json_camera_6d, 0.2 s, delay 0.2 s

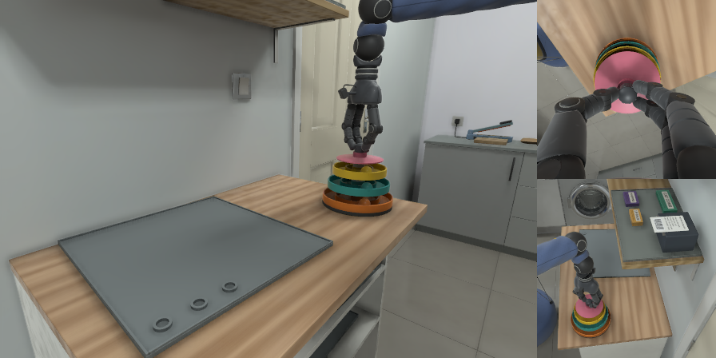R 269 -103 885, 0 96 26, -34 -25 91, 21, tips 0 -23 176, 15 19 177, -15 22 177. Base. Camera 1167, 0 -96 -27
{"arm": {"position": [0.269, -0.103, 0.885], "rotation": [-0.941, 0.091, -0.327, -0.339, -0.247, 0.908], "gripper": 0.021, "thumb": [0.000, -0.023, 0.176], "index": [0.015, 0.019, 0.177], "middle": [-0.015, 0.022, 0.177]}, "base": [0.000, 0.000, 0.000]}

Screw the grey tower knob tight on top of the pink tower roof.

{"arm": {"position": [0.269, -0.104, 0.886], "rotation": [-0.939, 0.091, -0.332, -0.344, -0.246, 0.906], "gripper": 0.022, "thumb": [0.000, -0.024, 0.176], "index": [0.015, 0.021, 0.177], "middle": [-0.015, 0.024, 0.177]}, "base": [0.000, 0.000, 0.000]}
